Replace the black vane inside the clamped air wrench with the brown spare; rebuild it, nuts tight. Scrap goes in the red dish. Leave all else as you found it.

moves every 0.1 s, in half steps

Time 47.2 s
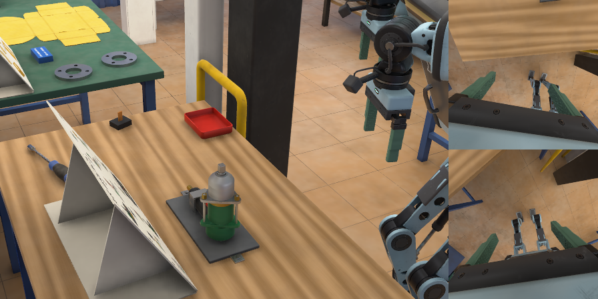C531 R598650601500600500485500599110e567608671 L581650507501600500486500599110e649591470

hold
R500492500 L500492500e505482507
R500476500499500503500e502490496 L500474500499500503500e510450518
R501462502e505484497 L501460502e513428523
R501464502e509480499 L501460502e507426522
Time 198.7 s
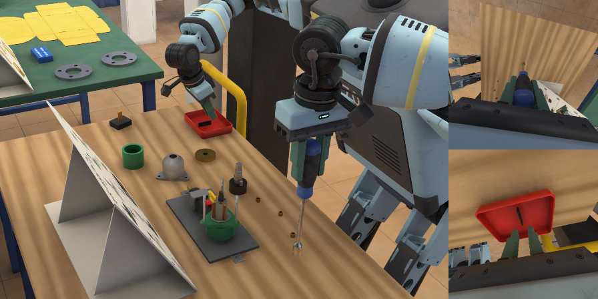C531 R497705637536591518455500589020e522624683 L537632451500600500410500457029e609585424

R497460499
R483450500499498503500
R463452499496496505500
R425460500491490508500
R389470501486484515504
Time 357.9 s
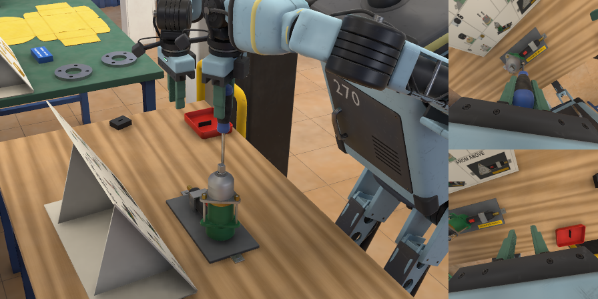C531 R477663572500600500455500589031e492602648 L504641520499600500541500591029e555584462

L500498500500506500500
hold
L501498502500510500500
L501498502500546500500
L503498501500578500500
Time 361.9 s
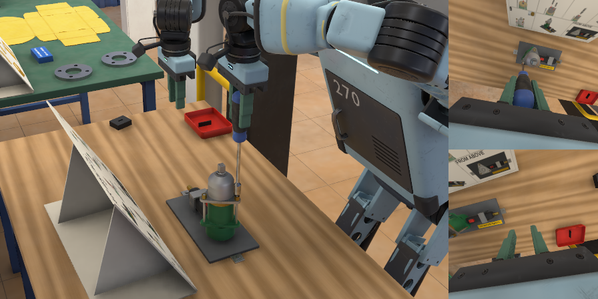C531 R477663572500600500455500589031e492602648 L512638505499600499456500590029e568576452

hold
hold
L499504498500496500500
L497508499502492499500
L497514499
L500516500500504500500
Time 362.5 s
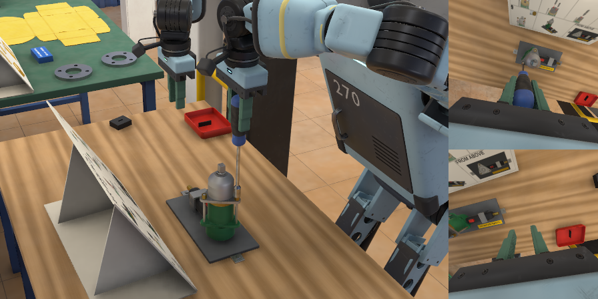C531 R477663572500600500455500589031e492602648 L512640505500600500454500589029e567577452

L501510502498530501500
L501502502500558500500e497510495
L500500500500574500500
L500500500500572500500
L500500500500546500500
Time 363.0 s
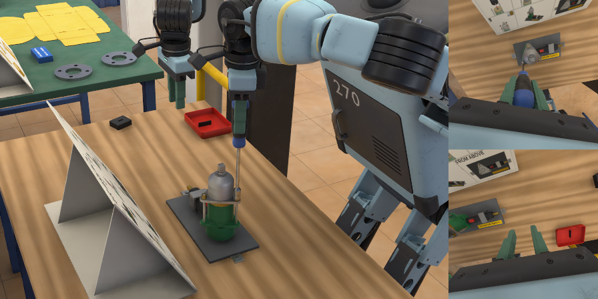C531 R477663572500600500455500589031e492602648 L512641505500600500503500600029e566581450

L500500500500518500500
hold
hold
R501484494497494499500 L500500500500494500500
R504464488491482497507 L500498500500484500500
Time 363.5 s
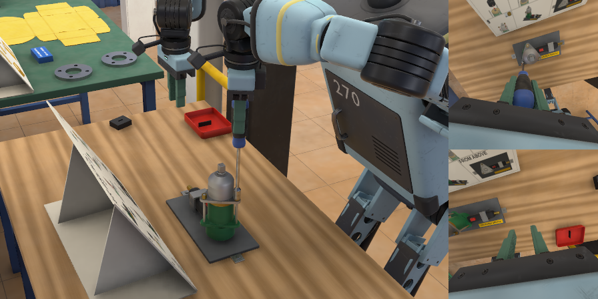C531 R477660571500600498452502588031e492602648 L512641505500600500502500600029e566581450

R509438477484466494500 L500482500500486500500
R515420465476448493516 L500462500501492502500
R520406455465432495500 L498438501509492506500e521476498
R523400448457422498509 L496420505520488508500e531476489
R525398444452418504500 L493396512533480513500e541484475
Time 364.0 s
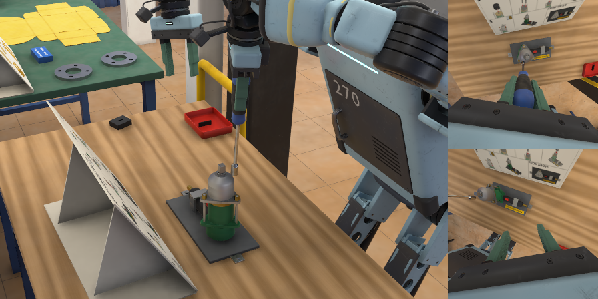C531 R482636560513595472413525542057e493600649 L511626506495599510491489599029e570577449

R525402441448418509503 L489384515547472519500e544492465
R525404437445422516500 L485390517550472517500e538500467
R529404432443426520500 L480410524548476513500e526502478
R529418432449438521500 L472456534541480511500
R527432433456452520500 L467496540536484507500
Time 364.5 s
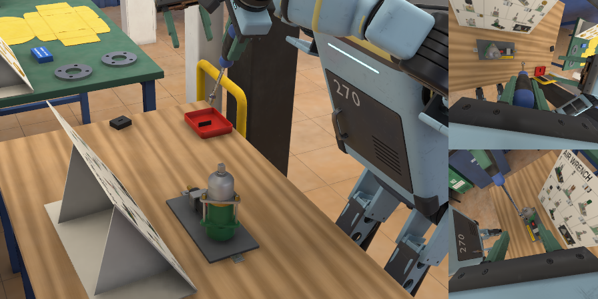C531 R490612543528577443406511468060e491600645 L506604513476585547473448581029e578577442

R525464444467468515500 L467538540535486505500
R518492459480482509500e491504484 L471560532535486505500
R510500479491492504500 L481558522528488505500
L490540514517494503500
L496520508508498502500
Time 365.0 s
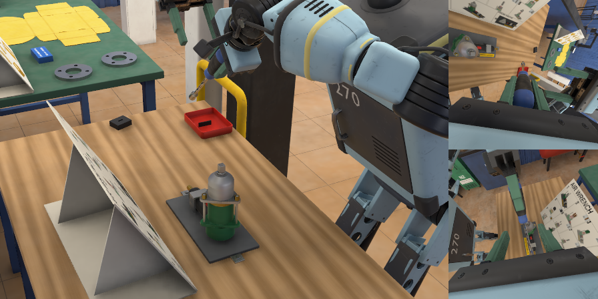C531 R493609535531571437410500456060e489600640 L500616520468571563468430563029e576589436

R500502500500500500500
hold
L500502500
hold
hold
hold
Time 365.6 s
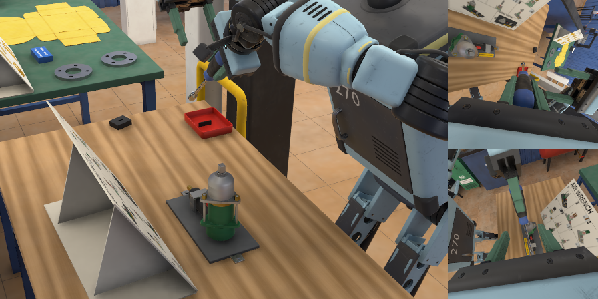C531 R493609535531571437410500456060e489600640 L500617520468571563468429563029e575590436

R507514485
R516530470497498499492
R523546455
R524552450
R521546456e491506472
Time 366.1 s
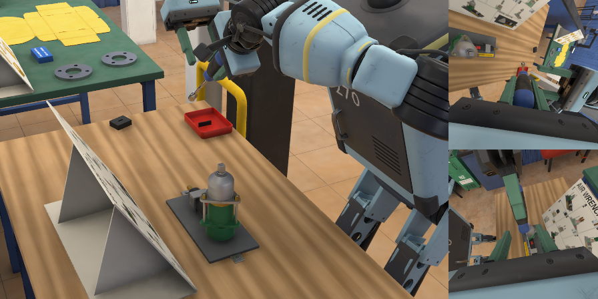C531 R497618526532570436411500455052e487603635 L500617520468571563468429563029e575590436

R514532471e495502482
R508516487
R502506496500500500497
R500498500500500500497
R500500500500500500460
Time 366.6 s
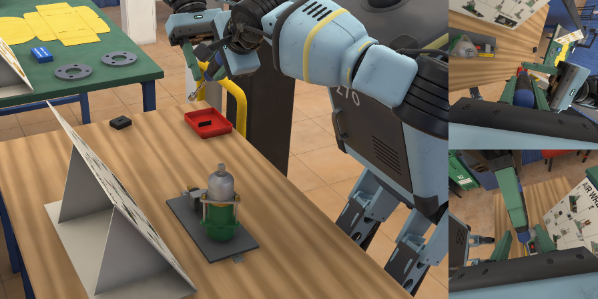C531 R499622523532570436411500455049e486603632 L500617520468571563468429563029e575590436

R500500500500500500460
R500500500500500500465
hold
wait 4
L500500500500498500526
hold
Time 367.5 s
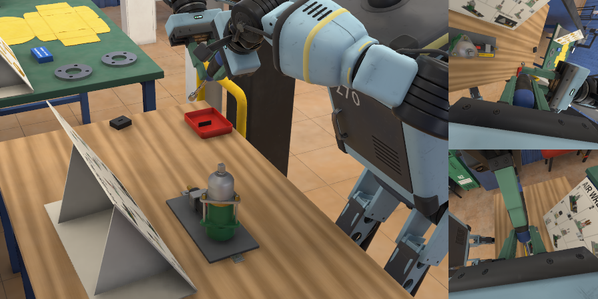C531 R499622522532570436411500455027e486604632 L500617520468571563468429563033e575589436

L500500500500500500500
hold
hold
hold
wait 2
R487502513501500502500 L507486488
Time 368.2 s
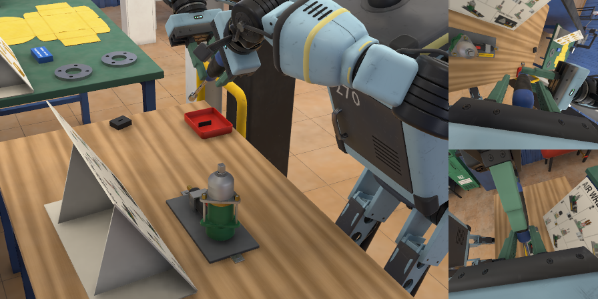C531 R499622523532570436411500455027e486604632 L500617520468571563468429563055e575589436

R473510531505498504500 L513472477
R454528553509498506500 L518460466
R440548568512498507500e510518544 L521456459e531484489
R426566580516498509500e513520547 L522454458
R422574587519496514500e513522544 L523460455497500499503
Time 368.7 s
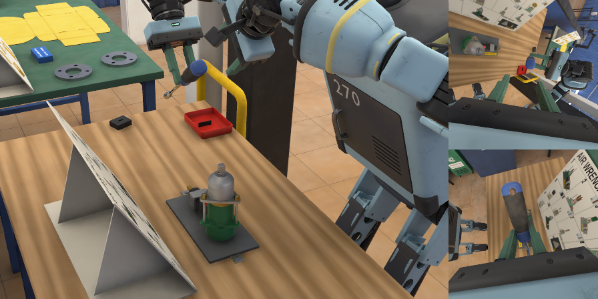C531 R483634540528578445412498453027e488608642 L505605510468571563468429563055e583587433

R421580590522496514500e513524540 L530492445492500496500
R421582590523496513500e511518531 L539528432485500493509
R420582589525496515500e510516525 L544560419478500489500
R418582590526496516500e508516519 L550580410473500485507
R420586589526496516500e505520514 L553594408468500481500
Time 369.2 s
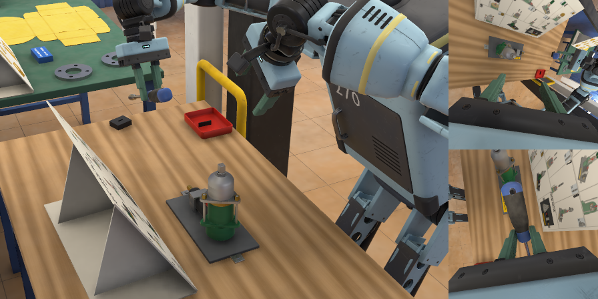C531 R462656564518591464414497449027e491613650 L516618489475584549462445575072e594590426

R420584589525496515500e503516508 L553596408463500482508
R422588587526496514500e499518503 L552600406461500478500
R422582587525496515500e500512500 L552596409462500480500
R423588586523496513500 L551604412462500480500
R423582582521496513500 L547596417464502483500
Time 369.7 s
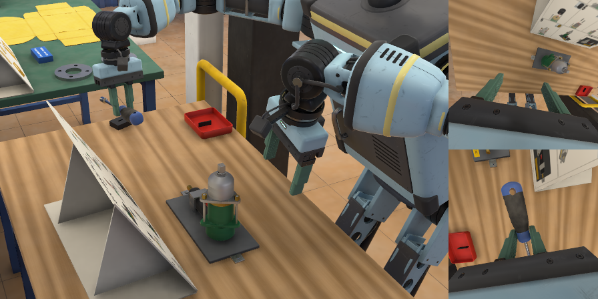C531 R441679588508599485417499445027e491618651 L530645464491598516456481588080e604595421

R431588576520496511500 L543596425470500484500
R440576565517496510500 L536584436477500487500
R458558545512498507500 L524564457484500491500
R474542525506500505500 L515544475489500495500
R487522509 L508522490
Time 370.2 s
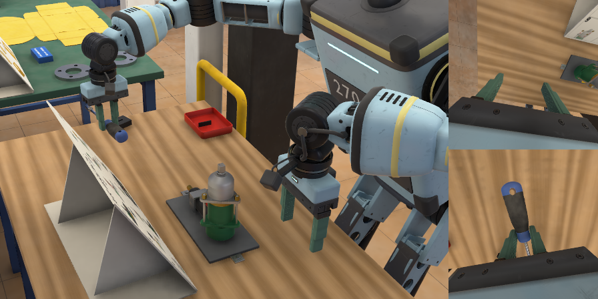C531 R429696601503600496418500443027e490625647 L537663452500600500456500590080e607602419

R495508503501500502500
L500500500
hold
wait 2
B504498503
B516494512
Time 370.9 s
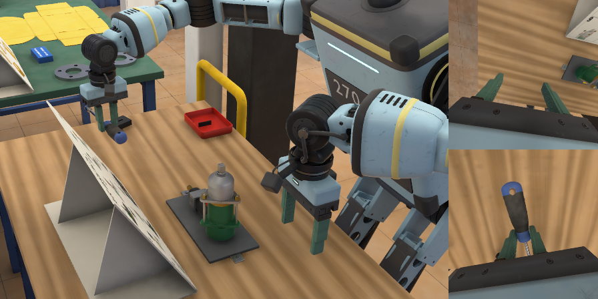C531 R428696601502600496418500443027e489625647 L538663451499600500455500589080e607602419

R497500499 B531489523
B542485531
B547484534
B543485532
B532489525
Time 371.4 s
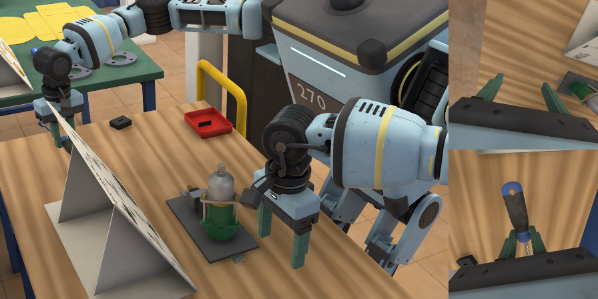C531 R405697581503600497424500435027e458625630 L528663443500600500447500585080e600602416

B516494513
hold
hold
hold
hold
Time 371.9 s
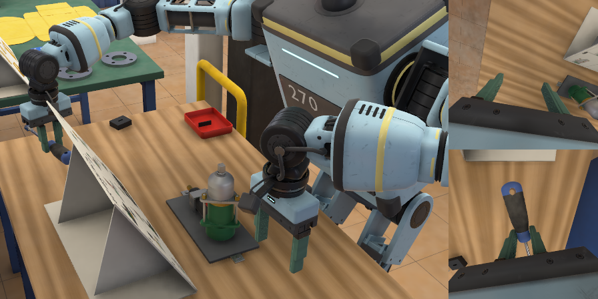C531 R399696574503600496426500433027e453625627 L527663440499600500444500583080e599602416

hold
hold
hold
hold
hold
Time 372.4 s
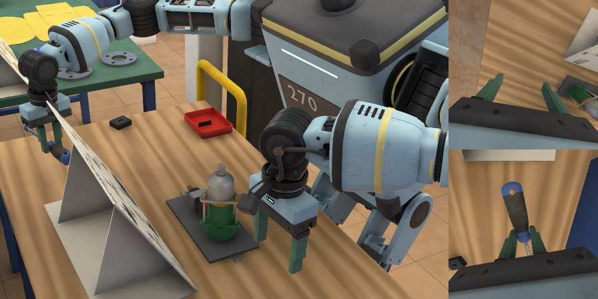C531 R398696574503600497426500433027e452625627 L526663440499600500444500583080e599602416

R499510498
R499518496
R501522497
R502520499
R500512500
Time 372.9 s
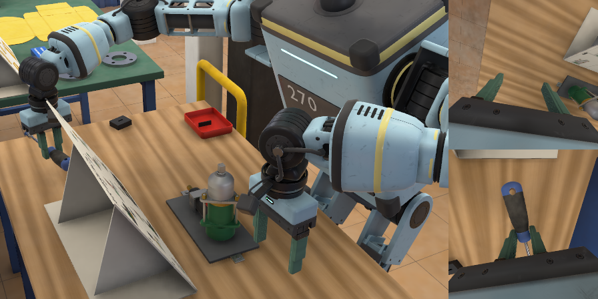C531 R398701573503600497426500433027e452627626 L526663439500600500444500583080e599602416

hold
hold
hold
hold
R502514499503500501500
R502528499504500502500
